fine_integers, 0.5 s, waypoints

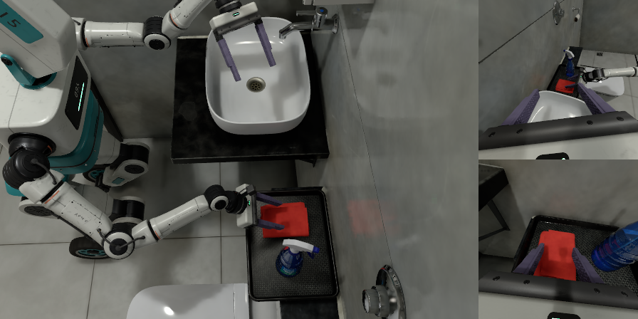R 727 -269 656, 75 0 -66, 0 -100 0, 72. L 655 21 1047, 35 -71 -62, -90 -44 0, 100. Camera 601 -725 1912, 0 47 -88, 100 -3 -2
72699,-26920,65612,-28574,8,-12969,7224,65530,2064,104709,20979,-13105,10233,9956

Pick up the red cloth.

75005,-26964,64696,-28572,-68,-13002,6923,65531,2060,104713,20965,-13105,10229,9956
